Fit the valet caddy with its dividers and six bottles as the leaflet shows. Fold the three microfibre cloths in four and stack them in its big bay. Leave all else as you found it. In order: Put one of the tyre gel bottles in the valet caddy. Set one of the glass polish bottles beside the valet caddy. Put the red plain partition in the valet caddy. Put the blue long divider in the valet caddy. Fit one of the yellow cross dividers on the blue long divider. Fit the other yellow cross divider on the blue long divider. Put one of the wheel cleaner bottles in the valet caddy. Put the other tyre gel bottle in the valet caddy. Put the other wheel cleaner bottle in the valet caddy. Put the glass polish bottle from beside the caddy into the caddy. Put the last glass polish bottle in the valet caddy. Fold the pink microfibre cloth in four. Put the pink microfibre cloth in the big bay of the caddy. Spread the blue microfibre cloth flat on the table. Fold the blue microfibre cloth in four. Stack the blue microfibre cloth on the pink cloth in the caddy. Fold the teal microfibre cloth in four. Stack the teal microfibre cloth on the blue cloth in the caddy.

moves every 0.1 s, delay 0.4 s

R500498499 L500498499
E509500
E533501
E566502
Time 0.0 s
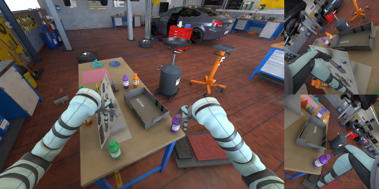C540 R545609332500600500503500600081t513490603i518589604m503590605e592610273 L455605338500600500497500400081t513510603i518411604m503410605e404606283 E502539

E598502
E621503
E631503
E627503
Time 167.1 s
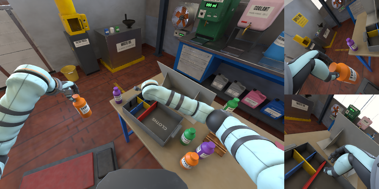C546 R515622360487598512558497581024t512521604i518557605m503557605e573591301 L419594335500600500509500400021t512477604i516442605m503445605e381593267 E500545

R535490472499496499500 Lt502477492i500518494
R536493473499495499500
R537496473499495499500
R537497473498495499500 Lt502478492
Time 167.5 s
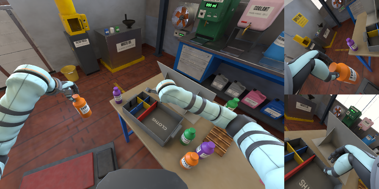C546 R529615348485598510553500585024t512521604i518557605m503557605e589591294 L419594335500600500509500400021t512477604i516442605m503445605e381593267 E500545

R537497474498495499500
R537498474499495499500
R537498475499496499500
R539499479
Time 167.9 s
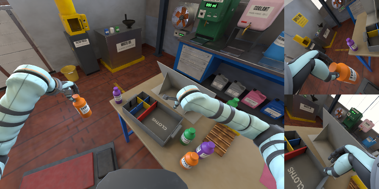C546 R542613338486599508547499588024t512521604i518557605m503557605e602589286 L419594335500600500509500400021t512477605i517442605m503445605e381593267 E500545

R540500482499501499500
R542501485500503499500
R542502487500504500500
R542503487500505500500
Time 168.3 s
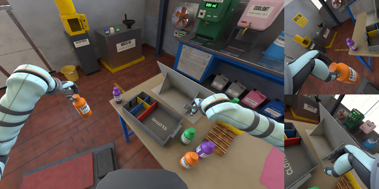C546 R561612327486599506541500591024t512521604i518557605m503557605e621580265 L419594335500600500509500400021t512477604i517442605m503445605e380593268 E500545

R543503487500505500500
R543502488500505500500
R542502488500505499500e503464472 Le500498501
R542504490500505499500e500475475
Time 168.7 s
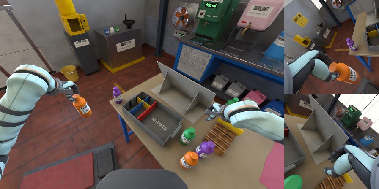C546 R577613322487599507545500589024t512521604i518557605m503557605e629570251 L419594335500600500509500400021t512477604i517442605m503445605e380593268 E500545

R542506494500506500500
R542508500500508500500
R541511506500510500500
R539513511501511501500
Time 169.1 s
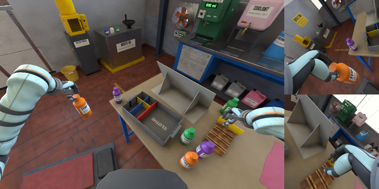C546 R599615317488599508552500585024t512521604i518557605m503557605e632551234 L419594335500600500509500400021t512477604i517442605m503445605e380593268 E500545

R538513514501512501500
R537514515501512500500
R535516514501511500500
R525521510501508500500
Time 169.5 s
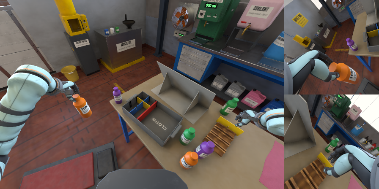C546 R617621320487599510564500577024t512521604i518557605m503557605e632553231 L419594335500600500509500400021t512477604i517442605m503445605e380593268 E500545

R513525506501504500500
R505523503501502500500
R500518501
R498510499
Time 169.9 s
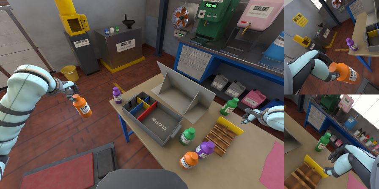C546 R632629326488598513575501566024t512521604i518557605m503557605e631563234 L419594335500600500509500400021t512477604i517442605m503445605e380593268 E500545

hold
hold
hold
hold
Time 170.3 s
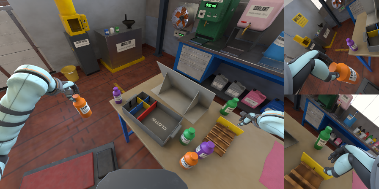C546 R633637327488598514576500565024t512521604i518557605m503557605e630571235 L419594335500600500509500400021t512477604i517442605m503445605e380593268 E500545

hold
hold
R499498499
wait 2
R499502500
R498505500500501500500
R499508499t501504500i500497500m500499500
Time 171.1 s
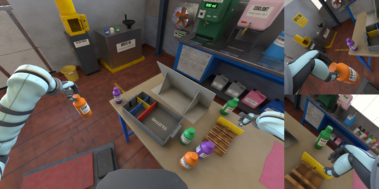C546 R633637327488598514576500565024t512521604i518557605m503557605e630572235 L419594335500600500509500400021t512477604i517442605m503445605e380593268 E500545

R499511499t500501500i500499500
R499512500500500499500t501505499i500496499m500498499
R499512499t500500501i499500500m500499500
R499511499i500501500
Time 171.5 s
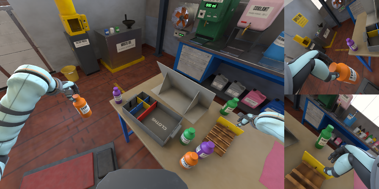C546 R633639328488598513576500565024t512521604i518557605m503557605e630573235 L419594335500600500509500400021t512477604i517442605m503445605e380593268 E500545

R499510499500501500500t500498501i500501501m500501501
R499508499m500500501
R500505499500500500500
Rm500499500
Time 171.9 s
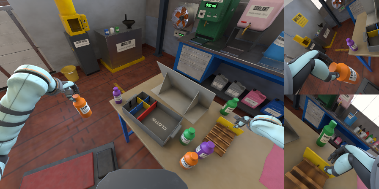C546 R632646328489599513576500565019t513524605i517555605m503556605e628579236 L419594335500600500509500400021t512477604i517442605m503445605e380593268 E500545

Lm501504499
hold
hold
R500499499t500506500i500493500m500494500
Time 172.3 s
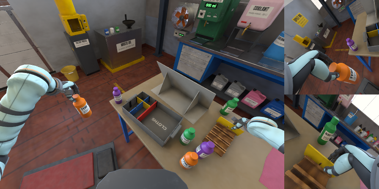C546 R632649328489599513577500564021t513523605i518556606m503556606e627581236 L419594335500600500509500400021t512477604i517442605m503445605e380593268 E500545

hold
Rt500506500i500492500m500494500
Rt500506499i500492499m500494499
Rt500506500i500492499m500494500
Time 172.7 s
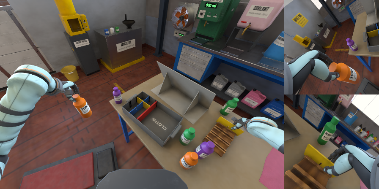C546 R632649328489599513577500564020t513523605i518555606m503555606e627581236 L419594335500600500509500400021t512477604i517442605m504445605e380593268 E500545

Rt500505500m500495500
Rt500501500i500498499
Rt501514494i499490495m501497497
Rt503528486i498481491m501493495
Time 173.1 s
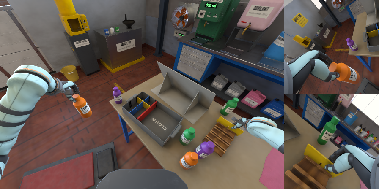C546 R632649328489599513577500564003t513531605i518545606m503546605e627581236 L419594335500600500509500400021t512477604i517442605m504445605e380593268 E500545

Rt505536477i497476486m501489493
Rt505534479i497475486
Ri497474485m500488494
hold
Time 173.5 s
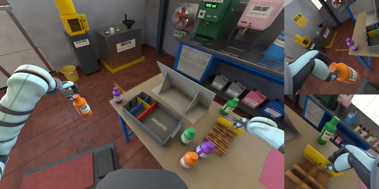C546 R632649328489599513577500564000t513533604i518544605m504545605e627581236 L419594335500600500509500400021t512477604i517442605m504445605e380593268 E500545

hold
hold
hold
R499495498
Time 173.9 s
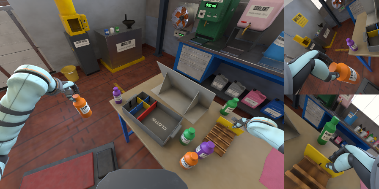C546 R632649328489599513577500564000t513534604i518543606m506544605e627581236 L419594335500600500509500400021t512477604i517442605m504445605e380593268 E500545

R499491498
R500487499
R500485499
R499484499
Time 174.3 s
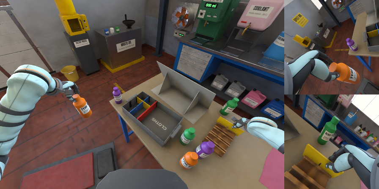C546 R632649328489599513577500564000t514533604i518543606m507544605e627581236 L419594335500600500509500400021t512477604i517442605m504445605e380593268 E500545

R499483499t505534479m497488493
R500484499
R500485499
R500487498
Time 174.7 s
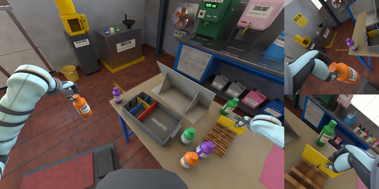C546 R632643328489599513577500564000t514533604i518543606m507544605e628577236 L419594335500600500509500400021t512477604i517442605m504445605e380593268 E500545

R500491498 Lt503478493i500517495
hold
hold
hold
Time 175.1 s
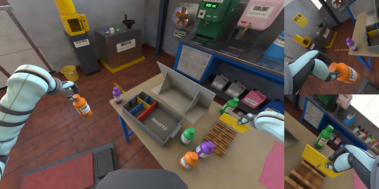C546 R632637328489599513577500564000t513534604i518543606m506544605e629574236 L419594335500600500509500400021t512477604i517442605m504445605e380593268 E500545

R498489499 Lt502480494i500517495m500504499
R496480498e504482500 Lt502481494i500516495
R495473496 Lt502482494
R494468495 Li499515496m500503499
R491464495500499500500 Lt502483495i499514496
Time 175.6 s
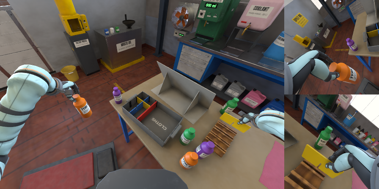C546 R632636327489599513577500564000t513534604i518543606m506544605e630572235 L419594335500600500509500400021t513477605i517442605m504445605e380593268 E500545

R487465494500497500500
R481470491500495500500t506534479m498487492
R474477488499492500500
R470483486499490500500
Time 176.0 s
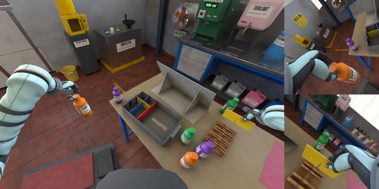C546 R630625326489599513577500564000t513534604i518543606m506544605e632562235 L419594335500600500509500400021t512477605i518442606m504445605e380593268 E500545

R468488485499489499500
R467491485499489499500
R466491487499490500500
R465493492499490500500
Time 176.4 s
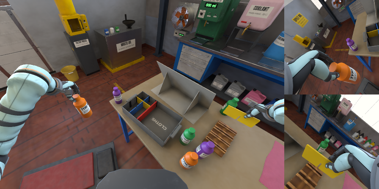C546 R622613323489599512572500570000t514533604i518543606m506544605e632548232 L419594335500600500509500400021t512477605i519442606m503445605e380593268 E500545

R464494498500491500500
R465496502500493500500
R468497504500495500500e497483527
R470497507500495501500e502519520 Lt503483495
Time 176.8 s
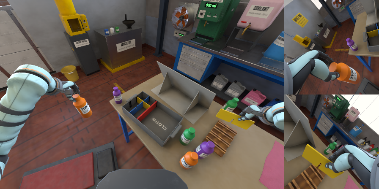C546 R605608317488599508558500582000t514533604i518543606m505544605e632546230 L419594335500600500509500400021t512477605i519442606m503445605e380593268 E500545

R467498508500495501500e503546522
R464499508500494500500
R464499509500494501500
R464497510500495501500
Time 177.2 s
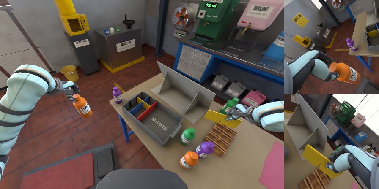C546 R591607318488599507549499587000t514533604i518543606m505544605e632544240 L419594335500600500509500400021t512477605i519442606m503445605e381593268 E500545

R463497510500495500500
R462498509501495500500
R464499509
R465499510
